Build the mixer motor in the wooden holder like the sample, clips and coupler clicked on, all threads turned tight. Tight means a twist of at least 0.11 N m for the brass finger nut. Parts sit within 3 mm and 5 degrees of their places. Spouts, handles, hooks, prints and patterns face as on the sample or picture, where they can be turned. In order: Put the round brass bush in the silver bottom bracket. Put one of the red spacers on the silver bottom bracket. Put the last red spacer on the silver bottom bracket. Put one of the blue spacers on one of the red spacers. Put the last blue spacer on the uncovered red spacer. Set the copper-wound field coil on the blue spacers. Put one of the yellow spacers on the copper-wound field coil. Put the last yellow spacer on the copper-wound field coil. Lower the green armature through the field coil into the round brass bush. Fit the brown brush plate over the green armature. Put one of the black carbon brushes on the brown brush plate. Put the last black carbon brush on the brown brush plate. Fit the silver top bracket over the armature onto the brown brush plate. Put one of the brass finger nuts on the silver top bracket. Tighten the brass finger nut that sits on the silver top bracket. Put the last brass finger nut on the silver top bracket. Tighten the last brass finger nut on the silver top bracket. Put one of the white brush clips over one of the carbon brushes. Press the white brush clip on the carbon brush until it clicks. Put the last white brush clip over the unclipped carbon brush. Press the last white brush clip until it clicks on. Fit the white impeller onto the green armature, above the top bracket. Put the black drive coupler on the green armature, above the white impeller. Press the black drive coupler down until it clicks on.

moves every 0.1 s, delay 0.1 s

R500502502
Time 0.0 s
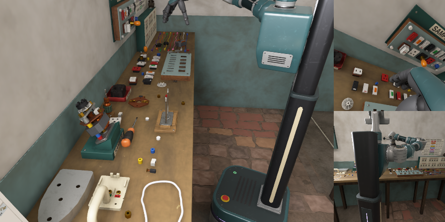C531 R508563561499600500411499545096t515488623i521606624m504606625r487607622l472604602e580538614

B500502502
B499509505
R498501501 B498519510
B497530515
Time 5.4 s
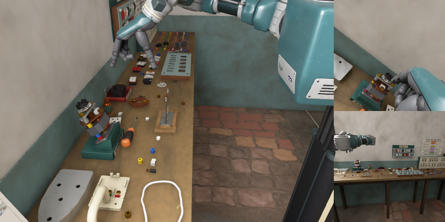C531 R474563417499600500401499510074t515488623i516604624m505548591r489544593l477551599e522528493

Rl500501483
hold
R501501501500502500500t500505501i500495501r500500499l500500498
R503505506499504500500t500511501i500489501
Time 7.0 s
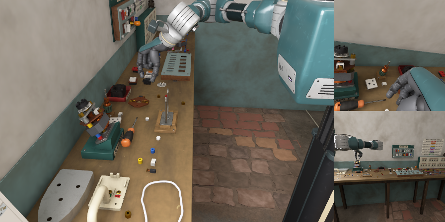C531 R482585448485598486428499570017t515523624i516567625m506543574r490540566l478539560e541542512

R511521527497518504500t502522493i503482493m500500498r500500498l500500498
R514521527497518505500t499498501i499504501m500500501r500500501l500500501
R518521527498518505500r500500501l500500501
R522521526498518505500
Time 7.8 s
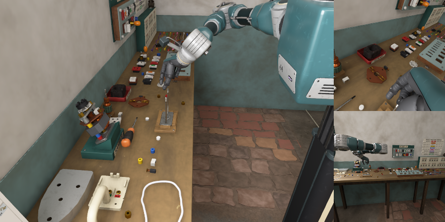C531 R496604472464593492475499597016t515525625i515568625m506544575r490540566l478539560e560551521

R528521525500518505500
R527521525501518506500
R527521524501518506500
R528521524501518505500
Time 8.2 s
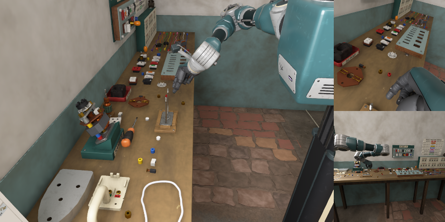C531 R507613484456590503502498600016t515525625i515568625m506544575r490540566l478539560e569553523

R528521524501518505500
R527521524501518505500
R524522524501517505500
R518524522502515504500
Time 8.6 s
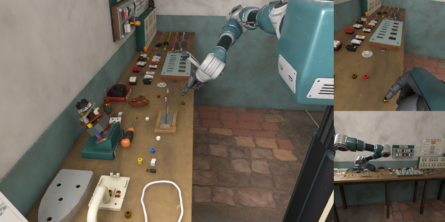C531 R519622496451586516529498596016t515525625i515568625m506544575r490540566l478539560e576554525

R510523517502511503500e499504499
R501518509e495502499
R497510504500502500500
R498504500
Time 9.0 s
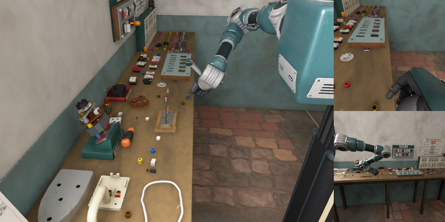C531 R523632504450583526544498590016t515525625i515568625m506544575r490540566l478539560e576555524

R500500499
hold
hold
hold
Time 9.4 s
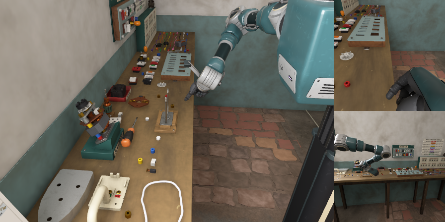C531 R522633504451583526544498590016t515525625i515568625m506544575r490540566l478539560e575556524

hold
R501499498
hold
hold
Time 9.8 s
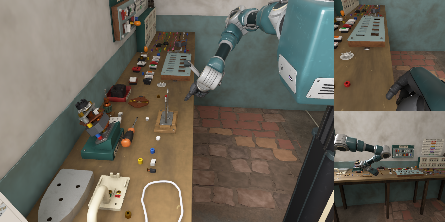C531 R522633504451583526544498590016t515525625i515568625m506544575r490540566l478539560e575556524

hold
R495498495
R488496491
R476494485499500500500
R468493481
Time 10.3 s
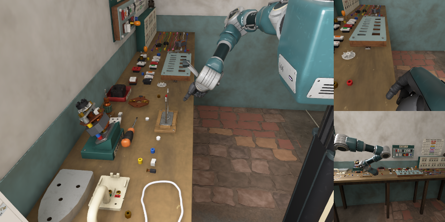C531 R520632502451583526544499590016t515525625i515568625m506544575r490540566l478539560e573557523

R467498481499501501500
R470503487
R480507494
R491509500
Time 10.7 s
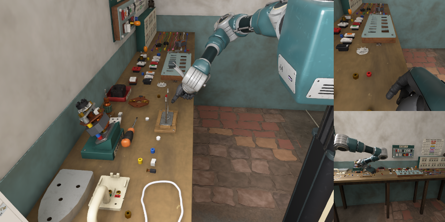C531 R506631496451583525545500589016t515525625i515568625m506544575r490540566l478539560e562562519

R498506501
hold
hold
R500501500500498500500t500502500
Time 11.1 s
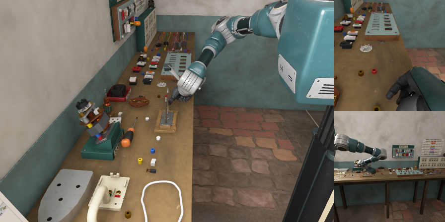C531 R503634496450583525545500589016t515525625i515568625m506544575r490540566l478539560e560563518

R499503501500496500500i500499500
R499506503500492500500
R497509503500490500500
R496511503500491500500
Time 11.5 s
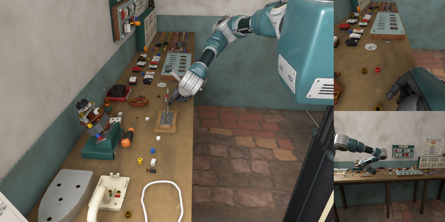C531 R502636497449583521538500593014t515527625i515567625m506544575r490540566l478539560e562563519

R495512503500493500500
R494510503500496500500
R495507501
R498504500
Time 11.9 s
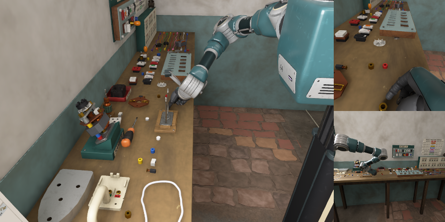C531 R500641498447583516530500596013t515527625i515567625m506544575r490540566l478539560e563563519

hold
hold
hold
R500500499
R500502499
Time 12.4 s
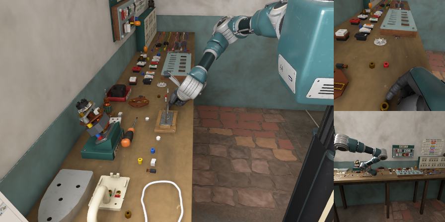C531 R499642498447583516530500596013t515527625i515567625m506544575r490540566l478539560e562563519

R499504499
R501499499
hold
hold
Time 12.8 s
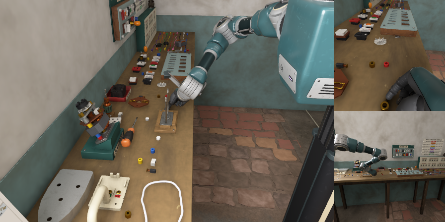C531 R499642498447583516530500596013t515527625i515567625m506544575r490540566l478539560e562564519

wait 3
Rt500501500
R500499499t500505500i500494500
R499499499i501490500
Rt500505500i500495500
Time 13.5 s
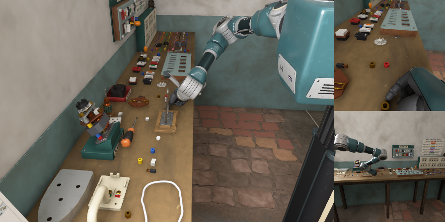C531 R499642498447583516530500595009t515530625i515564626m506544575r490540566l478539560e562564519

Rt500505500i501495500
Rt500502499i500497499
Rt500505498i501492498m500500498r500500499l501500499
Rt501510497i502489496m500500497r500500497l501500497
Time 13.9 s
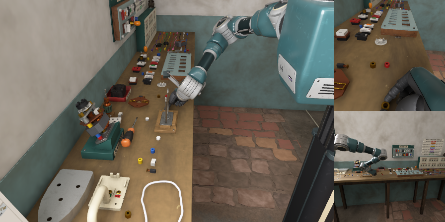C531 R499642498447583516530500595004t515532625i516559626m506544575r490540566l478539559e562564518

Rt501512496i502489496m500500497
R501498499i501489496m500500497r500500497l501500497
R501491499m500500497r500500497l501500497
R502483497m500500497
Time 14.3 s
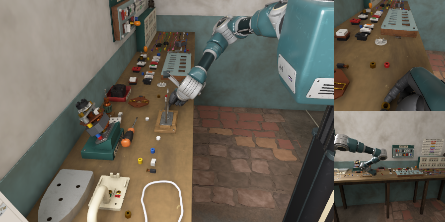C531 R499642498447584516530500596003t515533624i516558625m507544571r490540562l479539556e562564519

R511476489m500500497r500500497l500500498
R522474480500499500500
R530481470m500500497r499501497l500501498
R530490463500499500500
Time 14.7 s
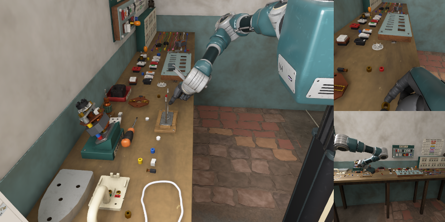C531 R505632493447583516529500596003t515533624i516558625m507544568r491540559l479539553e564561520

R510495459500498500500m500500497e476512487
R486496459m500500497r500501499l500501499e457507480
R472499465500499500500e452500477
R471503474500499500500e459495478
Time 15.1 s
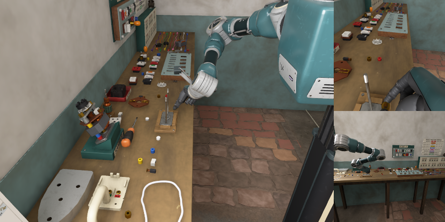C531 R506630476447583514527501596003t515533624i516558625m507544564r490541557l479541552e554565515

R482508486m500501499r500501499l500501499e473493485
R494511495e485493492
R500507499
hold
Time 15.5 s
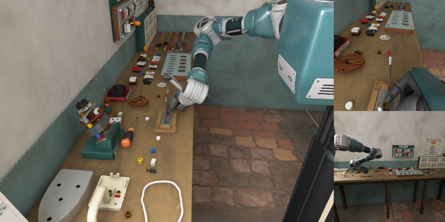C531 R499634471447583514526501596004t515533624i516558625m507545563r490542556l478542551e541563508

hold
R501504498502500506500e496501497
R502507498503500512500e492502493
R502507498504500513500e490502492
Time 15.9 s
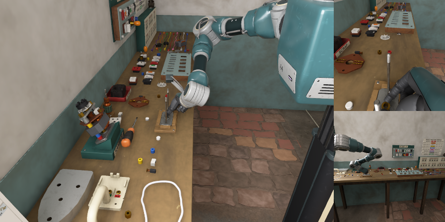C531 R499635471442580515526501597004t515533624i516558625m507545563r490542556l478542551e540563507

R503505499503500511500e490500492
R503503499502500507500e492498494
hold
R502500499500500499500e495494498
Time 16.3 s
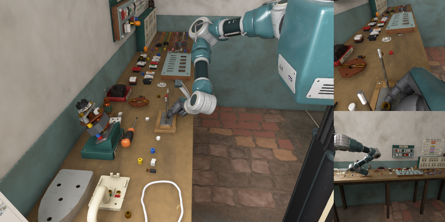C531 R499637471432571518526501597004t515533624i516558625m507545563r490542556l478542551e535563503

R503500499499500497500e495492499
R501499499498500493500e498490502
R498499499497500489500
R497499500497500487500
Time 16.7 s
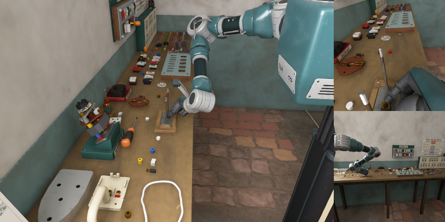C531 R500637471437576516526501597004t515533624i516558625m507545563r490542556l478542551e534560503

R497499500497500489500t501509498i501492498r500501500
R499499499498500494500t500503499i500497499
Rt500499500i500500499r500499500
R501499499t500498500i500501500r500499500
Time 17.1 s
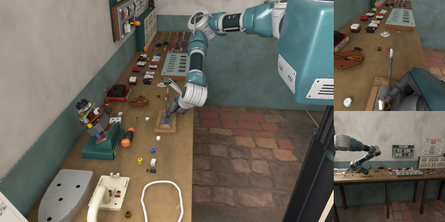C531 R499637471447584513526501597005t515533624i516559626m507545563r490543556l478542551e534557504

Rt500498500i500502500
Rt500498500i499502500
Rt500496500i499506500m500500502r500500501l500499501
Rr500498503
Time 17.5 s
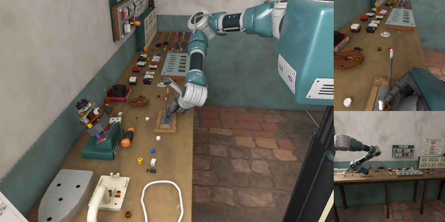C531 R499637471447584513526501597009t515530624i515561625m507545563r490542556l478542551e534556504

Rm500499507r500499506l501498505
Ri500502500m500497506l501499504
Rm499499507r500500503
Rm499500505r500500502l500498503
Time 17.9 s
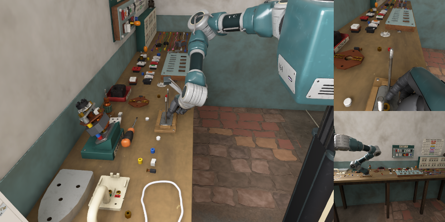C531 R499637471447584513526501597013t515527624i515567625m507543569r490540562l479540555e534557504

Rr500500502l500499503
hold
Rt501499501m500500501r500500502
R502498499l500500501
R505493498r500500502l500500501
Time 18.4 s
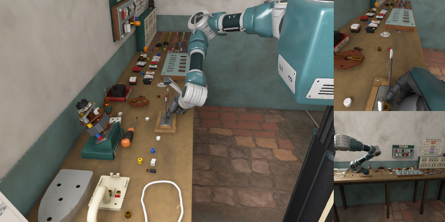C531 R499637471447584513526501597013t515527624i515567625m506543573r490540564l479539558e534557504

R510487500
R519484513500500499500
R527486527500500497500t500499499i500501500
R531490537499501496500
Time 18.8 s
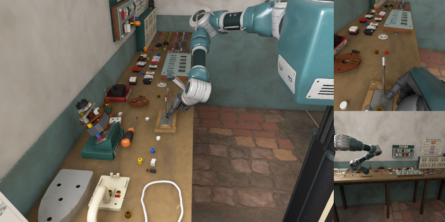C531 R503633473448584513526501597014t515526625i515567625m506543574r490540566l478539559e538554508

R529494541499501496500
R522497545499501496500
R513497547499501496500
R500497549499501495500
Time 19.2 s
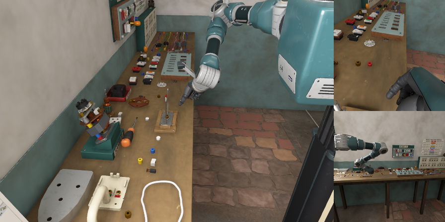C531 R515630490453587512527501596015t515525624i515568626m506543574r490540566l478539559e559547521

R489497549499501495500
R480497548500501496500
R476499545500501496500
R476503538499501497500
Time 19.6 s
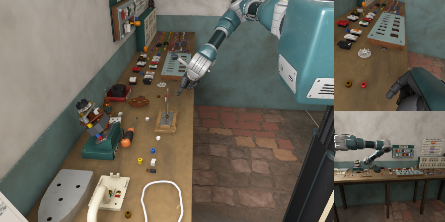C531 R512629512459591511528501596016t515525624i515568626m506543574r490540566l478539559e575542526

R479507531499501498500
R486510518
R493511506
R498506500501500500500
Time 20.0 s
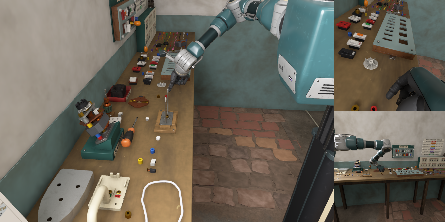C531 R503632526463592510529501596016t515525624i515568626m506543574r490540566l478539559e574542525

R500501499
hold
hold
R498505499
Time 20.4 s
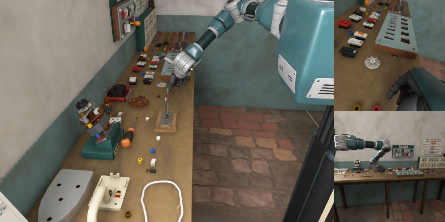C531 R502634526463592511529501596016t515525624i515568626m506543574r490540566l478539559e572543525

R496511500
R495515501
R495514502t500502500i500497500
R496512501t500501500
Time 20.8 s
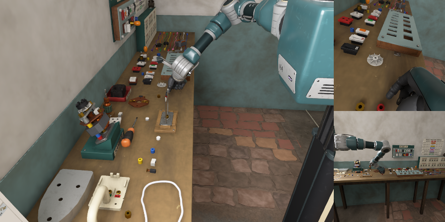C531 R500639527463592511529501596015t515525624i515568626m506543574r490540566l478539559e568544524

R497509500t500506499i500493498m500500499r500500498l501501499
R498505499t500503501i500498500m500500501r499500500l501500500
Rt500502500i500497500m500501500r499500500
Rt500505499i501494499m500500498r500500498l500500499
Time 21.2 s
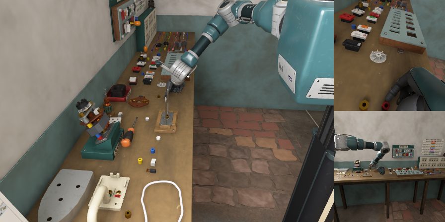C531 R498643527463592511529501596009t515530624i515564625m506543574r490540566l479539559e565546523

Rt500506498i501492498m500500497r500500497l500500497
Rt500508498i501491498m500500497r500500497l501500497
Rt500505499i500495499m500500497r500500497l501501497
Rt500504499i500497499m500500497r500500497
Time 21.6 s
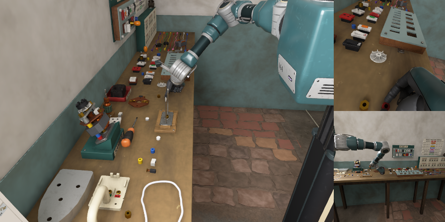C531 R498643527463592511529501596003t515533623i516558624m506544571r490540563l479539556e565546523

Rt500503500m500500497r500500497l500500498
Rt500502500i500498500m500500497r500501498l500501498
Rm500501498
R501500499t500503499i500497499l500501500
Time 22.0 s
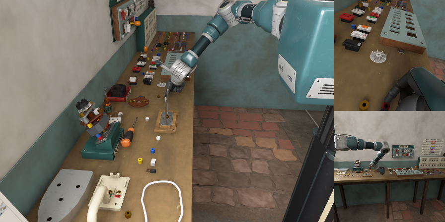C531 R498643527463592511530501596004t515533624i516559625m506544567r490541560l479540553e565546523

Ri501496499
R501499499t500505499i501494499
R501492499t500508498i501492498m500500499r500501499l500500499
R500484498t500509498i501491497m500500498r500501498
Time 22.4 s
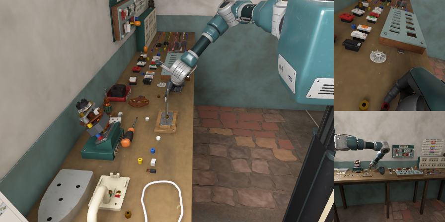C531 R499642527463592511529501596004t515533624i516558625m506545566r490541559l478541554e565546523

R501473490500498500500m500500497l500501498
R502466482500497500500t501508498r500501498
R502465471500495501500
R501468463500494500500t502511497i502491497
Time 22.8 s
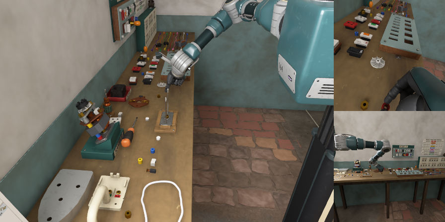C531 R499630522463592510526501596003t515533624i516557625m506545563r490542557l478542552e570543525

R501471460500493500500t502513496i502489496r499501499
R501472458500493500500t502515495i502487495e493493499
R502473458500493500500t502517495i502485494
R501473458500493500500t503518494i503483493
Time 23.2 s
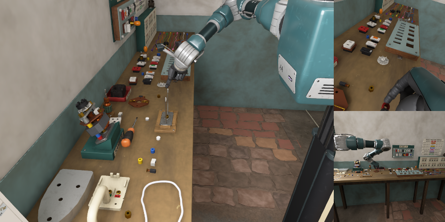C531 R499618505462592506516501599002t515534624i516557625m506545563r490543556l478542551e569540525

R501473458500493500500t503519493i503482492
R502475459500493500500
R502480462500494500500
R501486467500495500500
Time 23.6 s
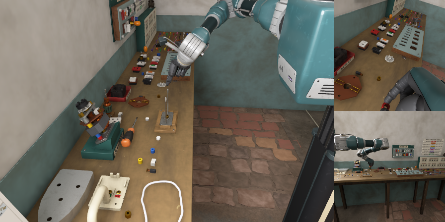C531 R499607487461592502506501600002t515534624i516557625m506545563r490543556l478542551e562538523

R501497479500496500500t502515495i503484494l500500499
R501507491t502509497i502490497m500501499
R502507498t501507498i501492498
Ri501492497
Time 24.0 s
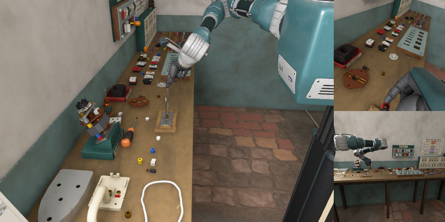C531 R499607480461592500502501600003t515534624i516558625m507545563r490543556l478542551e556538520

hold
Rt501508498
hold
R500501499
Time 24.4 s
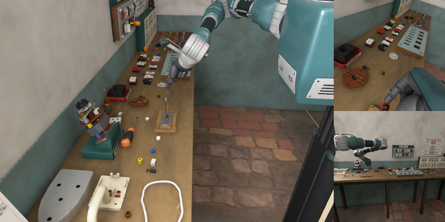C531 R499607480461592500502501600004t515533624i516558625m507546562r490543556l478542550e556538520

R500502499501500499500e499497500
R501503499e497498498
R501504499
R501505499
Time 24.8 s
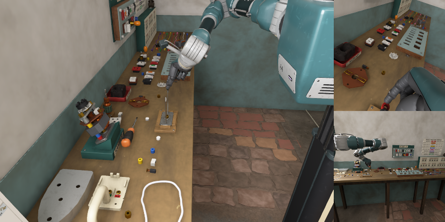C531 R499608480462593501502500600004t515533624i516557625m507546562r490543556l478542550e555537520

R501504499
R501503499
hold
hold
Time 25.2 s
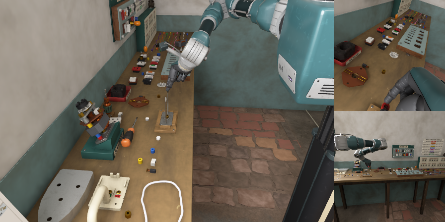C531 R499610480462593501502500600004t515533624i516557625m507546562r490543556l478542550e554538520

hold
R501506499
R501514499
R501523499
R501528499
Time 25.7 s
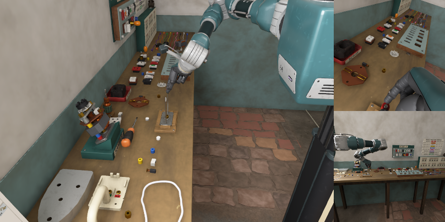C531 R499613480462593501502500600004t515533624i516557625m507546562r490543556l478542550e553539519

R501530499
R501529499
R501526499
R501523499e493509495
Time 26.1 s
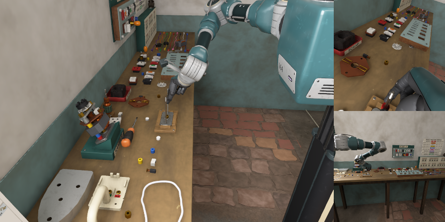C531 R499626480462593501502500600004t515533624i516557625m507546562r490543556l478542550e550545517

R501520499e493507495
R501517498
R501512499
R501509499
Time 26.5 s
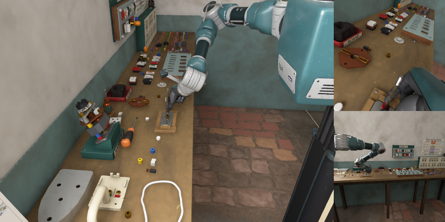C531 R499635480462593501502500600004t515533624i516557625m507546562r490543556l478542550e547549515

hold
R501501499
hold
hold
